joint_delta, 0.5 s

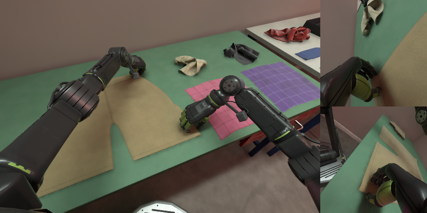R joints 47 29 -50 87 87 -87 -70, 439 -90 836, 1 2 -100, -39 92 1, 30, tips 15 25 124, 21 70 125, 4 70 125, -12 69 122, -27 71 109. L joints 69 9 -47 22 56 -42 -49, 748 208 837, 26 27 -93, -73 68 0, 32, tips 15 -23 124, 21 -71 125, 4 -69 125, -12 -69 122, -27 -71 109. Torso joints 412. Base. Head 6 51. Camera 99 8 1376, 63 7 -77, 11 -99 0

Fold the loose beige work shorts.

R498497497504494502506485t500509500i500493500m500491500r500490500l500490500 L489513496526493491515488t500494500i501505500m500508500r500510500l500510500 B500500500 E500500
